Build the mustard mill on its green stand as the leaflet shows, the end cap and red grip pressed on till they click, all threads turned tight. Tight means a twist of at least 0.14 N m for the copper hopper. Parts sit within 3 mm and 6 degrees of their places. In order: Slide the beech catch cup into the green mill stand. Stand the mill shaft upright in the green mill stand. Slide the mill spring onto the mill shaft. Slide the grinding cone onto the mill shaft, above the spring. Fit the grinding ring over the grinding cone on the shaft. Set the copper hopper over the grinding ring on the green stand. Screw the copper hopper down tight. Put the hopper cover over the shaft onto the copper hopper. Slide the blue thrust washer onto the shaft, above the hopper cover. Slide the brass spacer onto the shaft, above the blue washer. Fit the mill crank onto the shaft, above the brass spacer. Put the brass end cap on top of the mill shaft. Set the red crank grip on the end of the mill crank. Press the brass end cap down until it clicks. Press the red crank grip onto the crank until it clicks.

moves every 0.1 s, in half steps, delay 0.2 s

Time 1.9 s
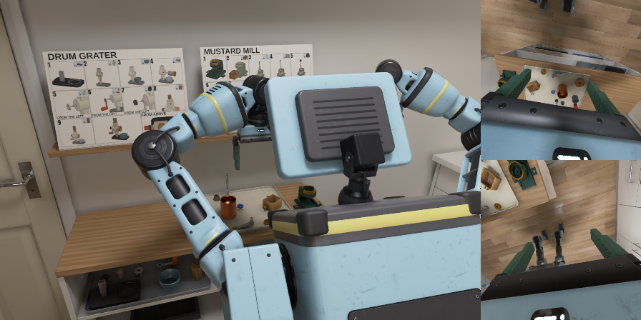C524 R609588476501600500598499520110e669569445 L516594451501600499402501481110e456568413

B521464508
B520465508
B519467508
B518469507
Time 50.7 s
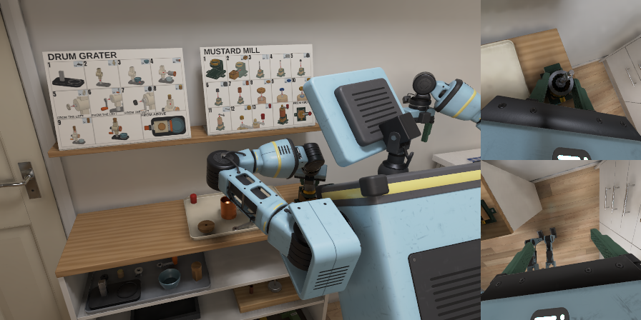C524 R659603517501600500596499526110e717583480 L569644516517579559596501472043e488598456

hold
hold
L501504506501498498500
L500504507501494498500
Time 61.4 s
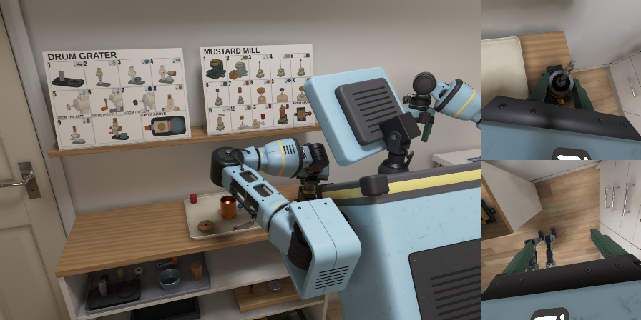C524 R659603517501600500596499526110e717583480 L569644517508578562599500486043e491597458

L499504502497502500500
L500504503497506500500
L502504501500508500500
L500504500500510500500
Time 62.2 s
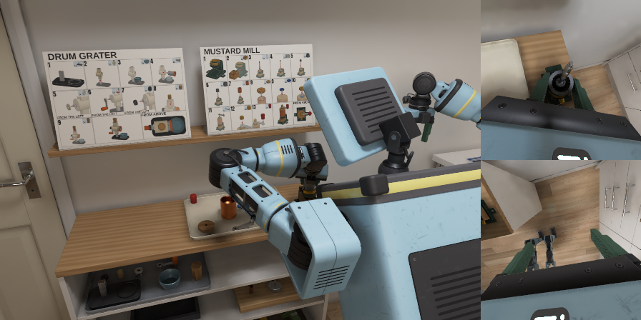C524 R659603517501600500596499526110e717583480 L569644517513579561598501479043e490597457

L500504500500510500500
L502504501498508499500
L502504501497508500500
L500506500499510502500
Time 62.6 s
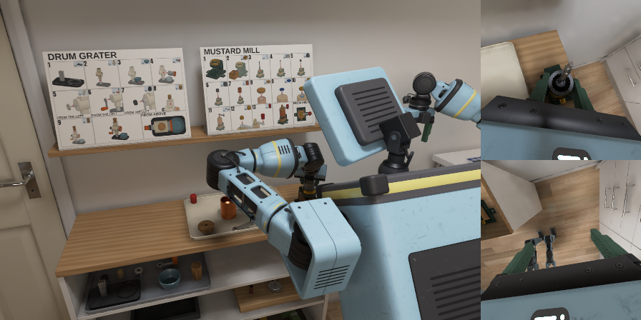C524 R659603517501600500596499526110e717583480 L569644517517578560596501472043e488598455

L500506500500510500500
L500506500497510500500
L500506500497510500500
L502506501498508499500
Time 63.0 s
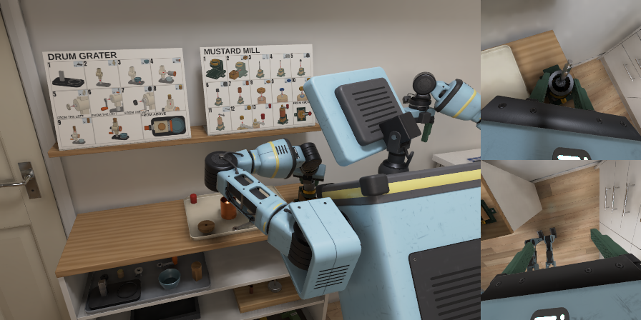C524 R659603517501600500596499526110e717583480 L570643517521578559594501465043e487599454

hold
hold
L500488500e504484498
L500472500499496502500
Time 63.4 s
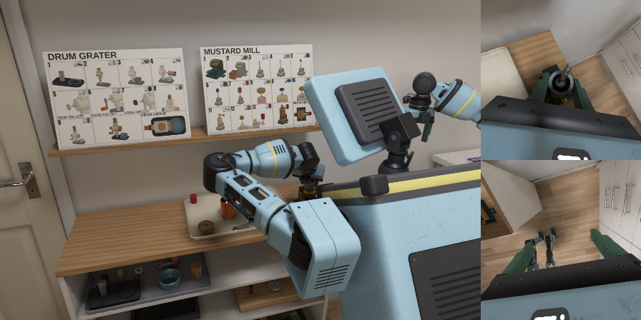C524 R659603517501600500596499526110e717583480 L570644517524578557592500461043e486599454

L499454502500494500500
L500450500500494500500
L500450500500494500500
L501452498500492500500
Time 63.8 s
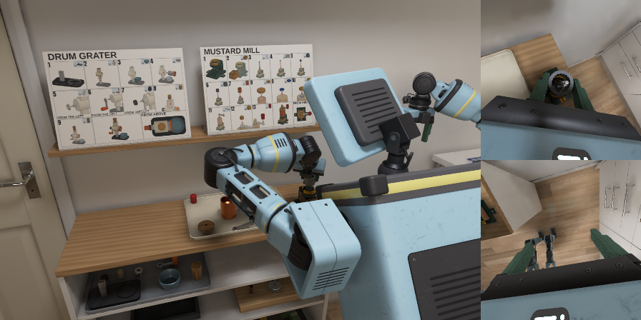C524 R659603517501600500596499526110e717583480 L570637517522579557593500464043e487595453

L500452500500492500500
L500452500500492500500
L500450500500494500500
L500454497500494500500
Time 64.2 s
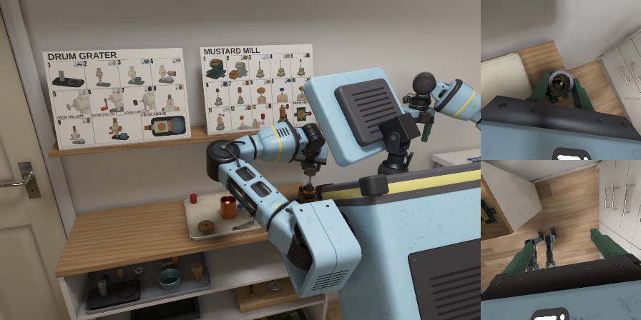C524 R659603517501600500596499526110e717583480 L570626517519579558595500469043e489590453

L504462485e506474492
L508474473500496500500e503474490
L510486464
L511494463
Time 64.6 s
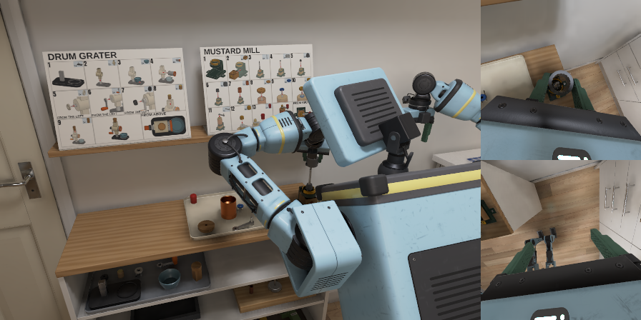C524 R659603517501600500596499526110e717583480 L570617515516579559596500473043e491584452

L505496476
hold
hold
hold
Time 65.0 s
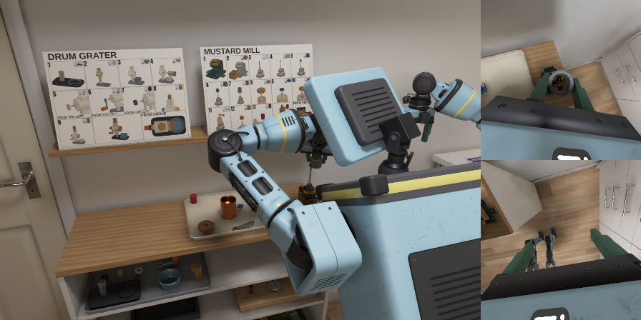C524 R659603517501600500596499526110e717583480 L572616509516579559596501474043e491581450

hold
L497502518
L490504536
L490510540
L492516534503500500500
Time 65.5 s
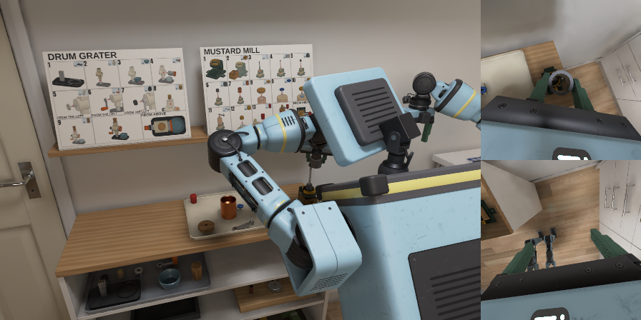C524 R659603517501600500596499526110e717583480 L571616510516579559596501474043e491582451

L495528519
L498540506
L500554500e492522504
L500566500e494524505
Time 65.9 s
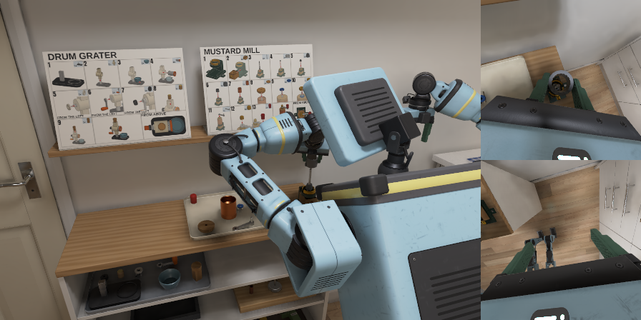C524 R659603517501600500596499526110e717583480 L570620517516579560596501474043e491586453

L500570500
L498570499
L498556499
L500540500
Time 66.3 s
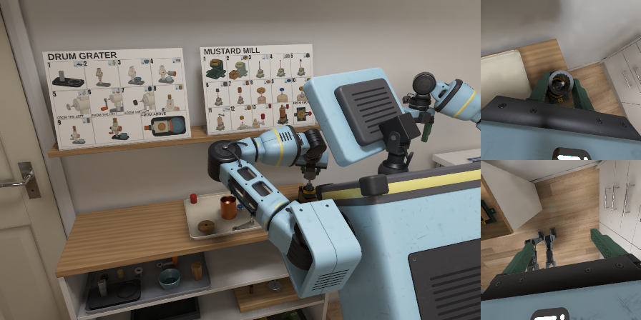C524 R659603517501600500596499526110e717583480 L570634517516579560596501474043e490591454

L500530500
L500528500
L502520501498500499504
hold
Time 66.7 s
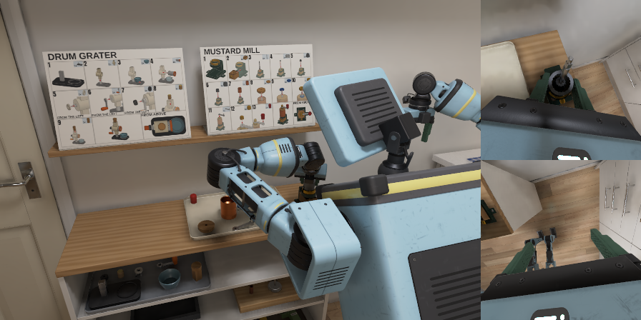C524 R659603517501600500596499526110e717583480 L569644517516578560596501474043e489597456

hold
L500520503
hold
hold
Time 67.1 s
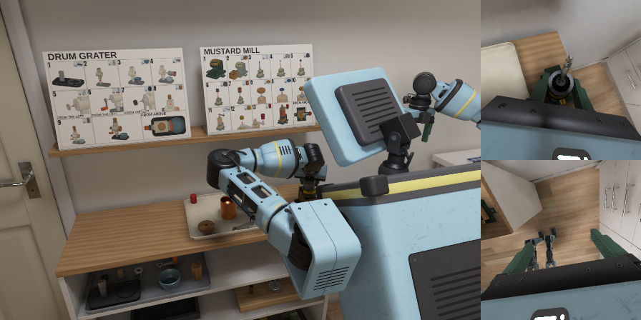C524 R659603517501600500596499526110e717583480 L569644517516577561596501474043e489597455

L500516503496496499500
L500512503496492499500
L500508503496490499500
L500504503497490500500
hold
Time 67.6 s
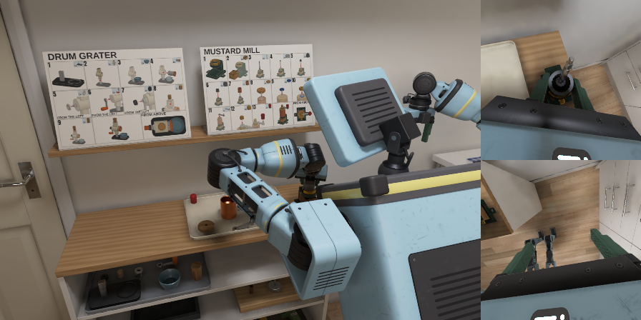C524 R659603517501600500596499526110e717583480 L569644517514578561597501477043e489597456

hold
L501504506500504500500
L502504504500508500500
L500504503500508500500
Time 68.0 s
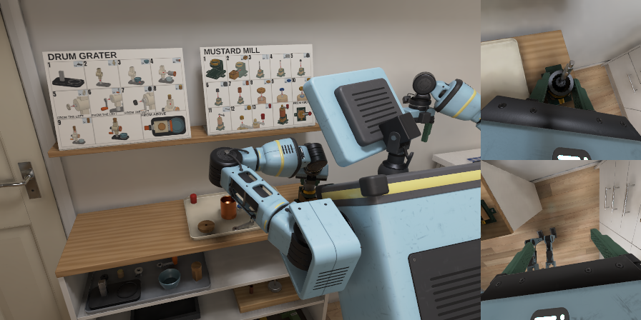C524 R659603517501600500596499526110e717583480 L569644517512579561598501480043e490596457

L500504503500510500500
L500504503498510499500
L500504503498510499500
L500504503500510500500
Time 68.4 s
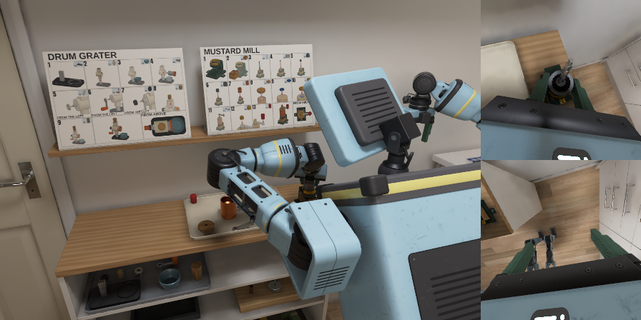C524 R659603517501600500596499526110e717583480 L569644517516578560596501473043e489597456

L500504503500508500500
hold
hold
L500504503500498500500
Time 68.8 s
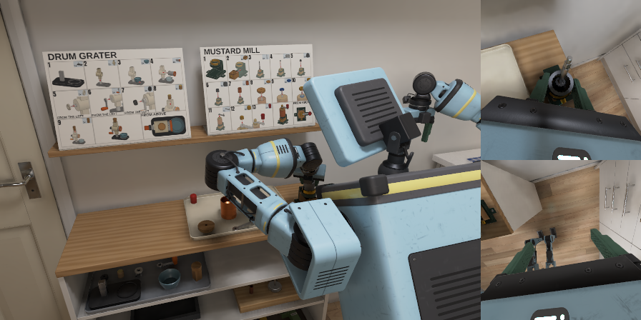C524 R659603517501600500596499526110e717583480 L570644517520578559595501467043e487598455

L500504503500494500500
L499504502498490499500
L499504502497490500500e511490506
L499504502499490502500
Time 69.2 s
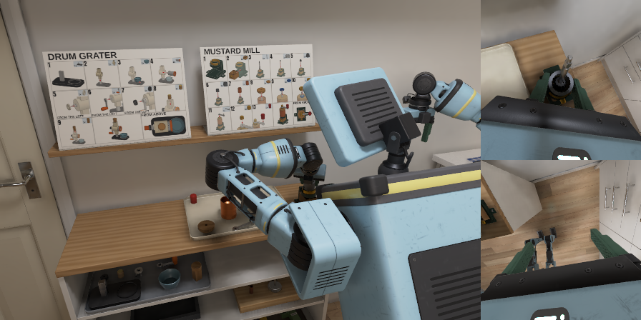C524 R659603517501600500596499526110e717583480 L570644517519578560595500470043e488598455

L499504502500490500500
L499504502500490500500
L499504502499490502500
L499504502499490502500
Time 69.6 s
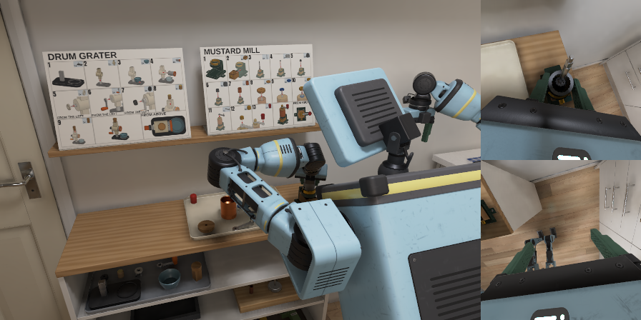C524 R659603517501600500596499526110e717583480 L570644517514578561597500477043e489596456

L499504502499490502500
L499504502499490502500
L499504502500492500500
L499504502500494500500
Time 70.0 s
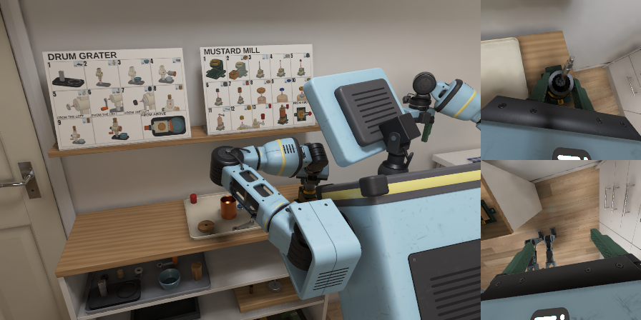C524 R659603517501600500596499526110e717583480 L570644517510578561599500484043e491596457

hold
hold
L499504502499504502500
L499504502499508502500
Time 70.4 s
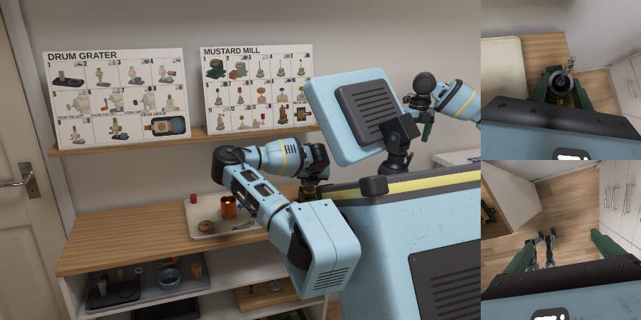C524 R659603517501600500596499526110e717583480 L569644517508578562599500487043e492595458

L499504502499510502500
L499504502499510502500
L499504502499508502500
L499504502499508502500
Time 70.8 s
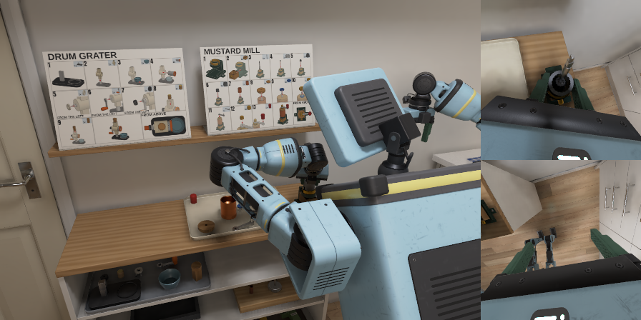C524 R659603517501600500596499526110e717583480 L569644517511578561598500481043e491596457

L500504500499510502500
L500504500499510502500
L500504500499510502500
L500504500499510502500
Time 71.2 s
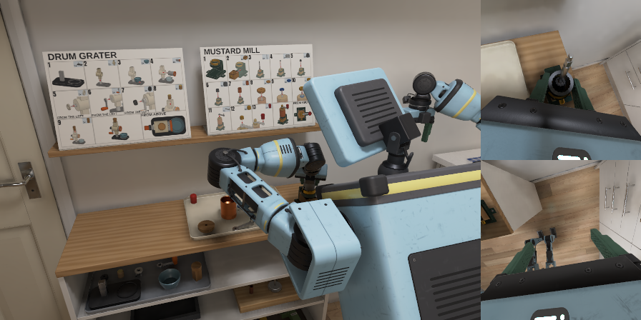C524 R659603517501600500596499526110e717583480 L570644517515578560597500475043e489597456

L500504500497508500500
L500504500497508500500
L500504500499510502500
L500504500500510500500
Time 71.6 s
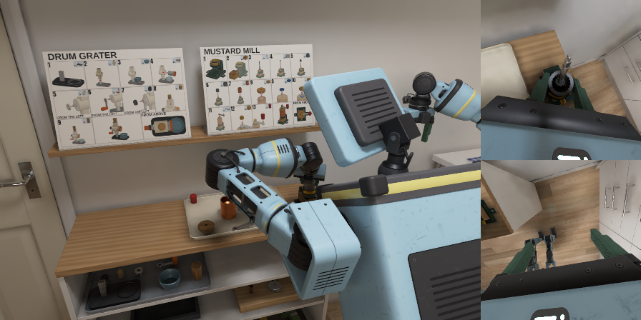C524 R659603517501600500596499526110e717583480 L570644517519579559595500469043e488597455

L500504500499510502500
L500504500499508502500
hold
L499504502498502499500
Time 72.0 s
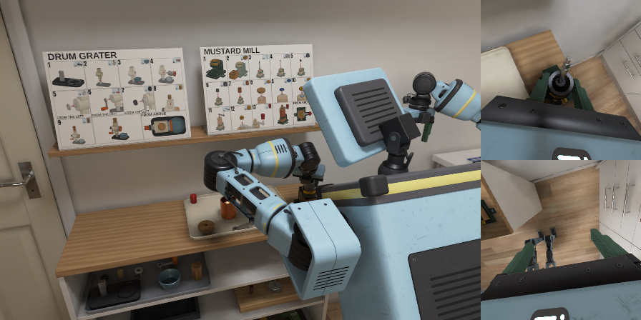C524 R659603517501600500596499526110e717583480 L570644517523579558592501462043e487598454

hold
hold
L500488500500498500500
L500470500500496500500
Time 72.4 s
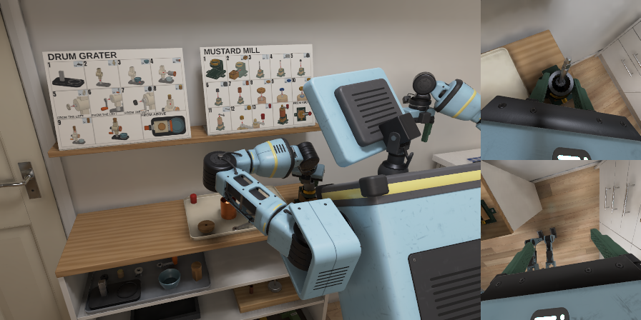C524 R659603517501600500596499526110e717583480 L570644517524578557592501460043e486598453

L502456501500494500500
L500450500500492500500e510466497
L500450500500492500500e511462496
L500452500500494500500
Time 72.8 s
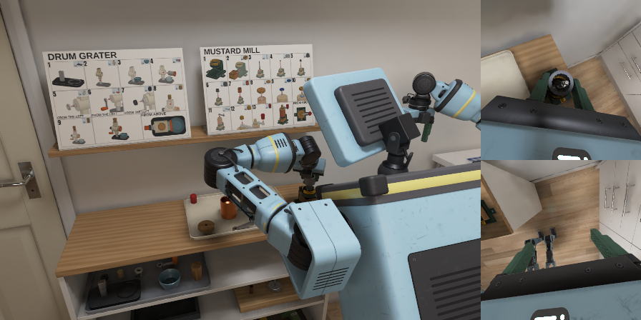C524 R659603517501600500596499526110e717583480 L570637517522579558593500464043e487595453

L500452500500494500500
L500450500500492500500
L500450497500492500500
L501452496500494500500
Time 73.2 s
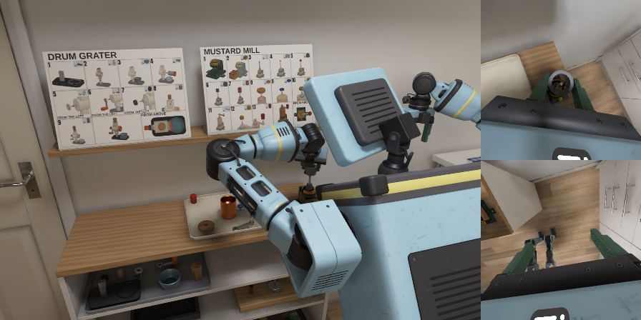C524 R659603517501600500596499526110e717583480 L570626517519579559595500469043e489588452

L504464485500496500500
L508476473500496500500
L511486463
L510492460
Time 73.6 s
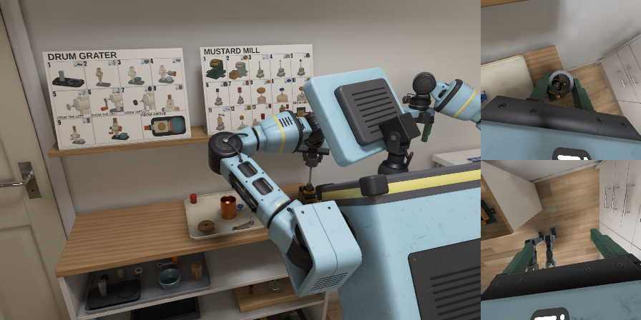C524 R659603517501600500596499526110e717583480 L570617515516579559596500473043e491583452

L505498476
hold
L500500500
hold
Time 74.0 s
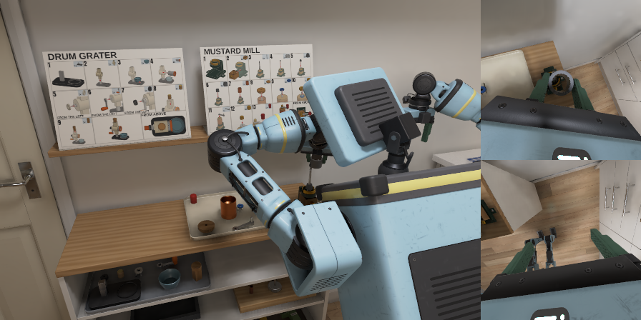C524 R659603517501600500596499526110e717583480 L572616509516579560596500474043e491581450

hold
L495500516
L490504536e502504504
L491512538
L493518530
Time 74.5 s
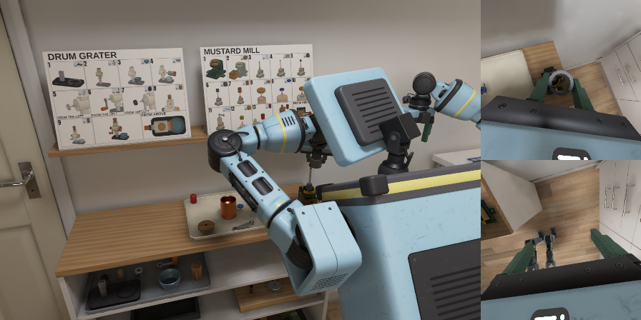C524 R659603517501600500596499526110e717583480 L571616510516579559596501474043e491582450

L495528516
L498540506
L498556499
L498566499
